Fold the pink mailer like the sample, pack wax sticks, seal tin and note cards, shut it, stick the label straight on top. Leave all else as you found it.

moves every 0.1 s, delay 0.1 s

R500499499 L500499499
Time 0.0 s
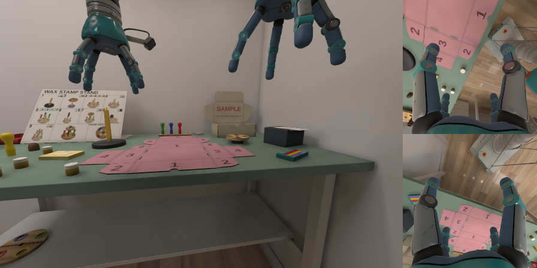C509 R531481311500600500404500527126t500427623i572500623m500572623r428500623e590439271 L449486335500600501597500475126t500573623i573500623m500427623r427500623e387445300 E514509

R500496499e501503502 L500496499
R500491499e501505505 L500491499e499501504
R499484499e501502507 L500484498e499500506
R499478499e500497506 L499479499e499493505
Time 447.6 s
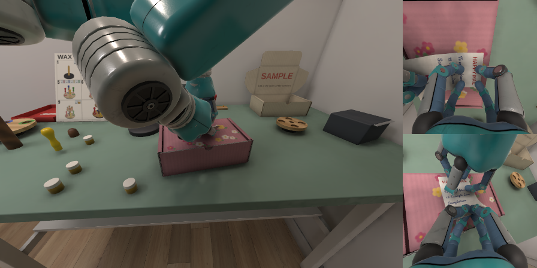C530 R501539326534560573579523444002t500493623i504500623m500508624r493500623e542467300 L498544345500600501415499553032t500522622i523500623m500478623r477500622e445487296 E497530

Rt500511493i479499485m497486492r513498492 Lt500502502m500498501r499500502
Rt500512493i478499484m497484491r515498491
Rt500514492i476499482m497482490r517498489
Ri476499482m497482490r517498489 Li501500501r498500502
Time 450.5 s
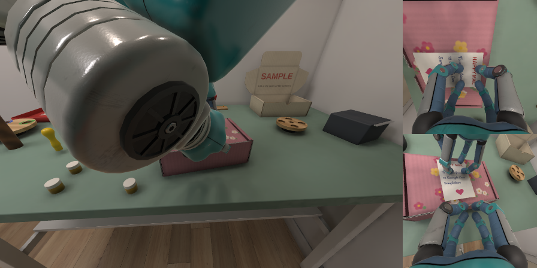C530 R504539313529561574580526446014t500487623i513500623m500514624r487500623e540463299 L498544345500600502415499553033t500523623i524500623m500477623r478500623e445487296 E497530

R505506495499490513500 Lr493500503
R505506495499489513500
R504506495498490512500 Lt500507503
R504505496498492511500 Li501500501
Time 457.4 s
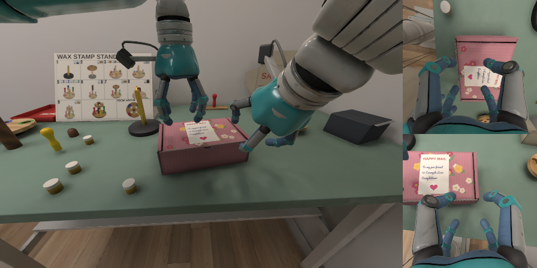C530 R529535316494578562581540458066t500459623i540500623m500539624r460500623e584446297 L486529324500600500415500553067t500540623i540500623m500460623r459500623e419485297 E497530

R537474511492500498500 L462480490e461478492
R530479509493500498500 L470483492e469480492
R521485506495500499500 L480488494
R511492503 L490494497
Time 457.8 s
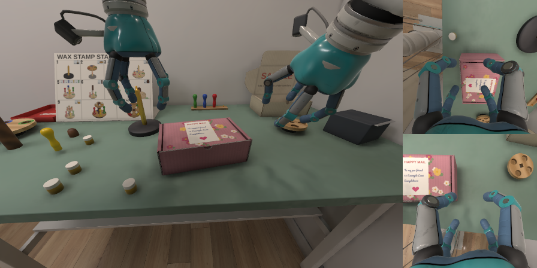C530 R544525320497585552582532453065t500460623i540500623m500539624r460500623e602434284 L470521320500600500415500553067t500540623i540500623m500460623r460500623e403478294 E497530

hold
L500499499
hold
hold
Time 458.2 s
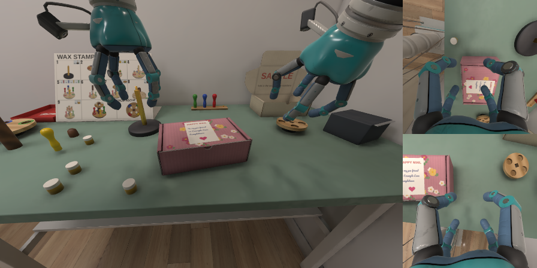C530 R547523321497586550582531452065t500460623i540500623m500539624r460500623e604432282 L468519320500600500415500553067t500540623i540500623m500460623r460500623e401477293 E497530

hold
R500499498
R501499498
R501499498
hold
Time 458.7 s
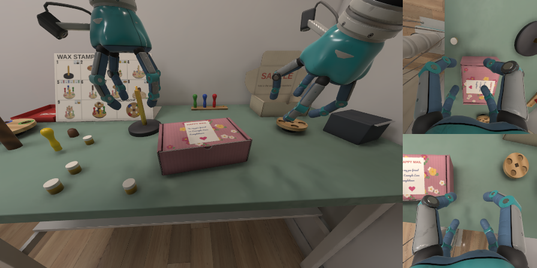C530 R547523321497586550582531452065t500460623i540500623m500539624r460500623e604432282 L468520320500600500415500553067t500540623i540500623m500460623r460500623e401477293 E497530

hold
hold
hold
hold
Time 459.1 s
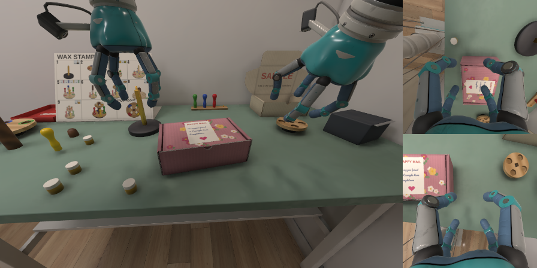C530 R547523321497586550582531452065t500460623i540500623m500539624r460500623e605432282 L468520320500600500415500553067t500540623i540500623m500460623r460500623e401477293 E497530

hold
hold
hold
hold
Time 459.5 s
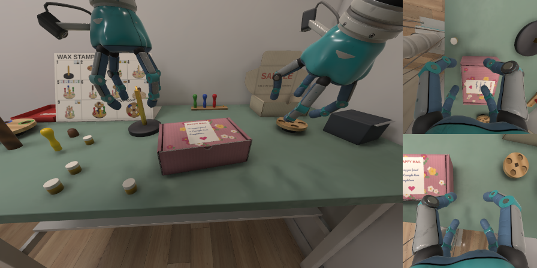C530 R547523321497586550582531452065t500460623i540500623m500539624r460500623e605432282 L468520320500600500415500553067t500540623i540500623m500460623r460500623e401477293 E497530

done
